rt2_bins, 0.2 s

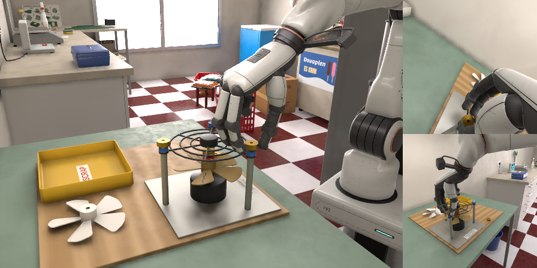R 538 -79 997, 1 0 -100, 91 -42 1, 30, tips 25 41 177, 34 92 178, 9 92 178, -14 57 93, -30 56 84. Base. Camera 1065 312 1272, -65 -66 -37, -71 70 0

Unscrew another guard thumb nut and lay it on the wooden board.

0 124 128 129 128 128 128 196 128 127 128 128 128 128 128 128 128 128 128 128 128 128 128 128 128 128
